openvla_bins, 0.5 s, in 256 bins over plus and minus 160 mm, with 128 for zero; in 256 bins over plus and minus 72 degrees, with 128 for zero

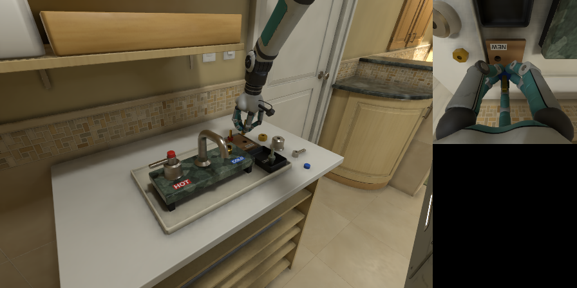R 111 -65 837, -10 78 61, -94 -27 20, 18, tips 0 -16 146, 15 -5 146, 10 14 146, -11 15 147, -17 -6 146. Base. Camera 469, 0 -86 -51

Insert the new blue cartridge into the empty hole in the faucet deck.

97 123 41 119 132 122 5 128 133 124 123 130 121 125 123 122 132 123 121 134 130 121 128 128 128
